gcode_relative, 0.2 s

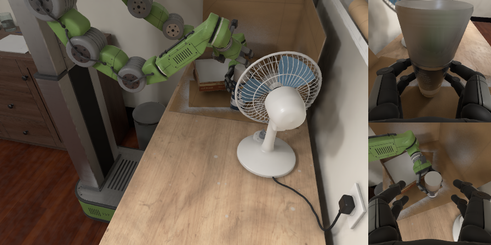R 614 24 280, 22 71 -67, 96 -30 0, 96, tips 18 -56 147, 18 56 147, -18 56 147, -18 -56 146. L 649 94 107, 18 -89 -42, -98 -20 0, 58, tips 18 38 146, 18 -35 146, -18 -36 146, -18 39 146. Camera 663 -901 746, -20 73 -65, 97 24 -2

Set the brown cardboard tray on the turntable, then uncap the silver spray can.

T2 G91 G1 X-1.1 Y-0.3 Z0.2 A0.0 B0.0 C0.0 S42.7
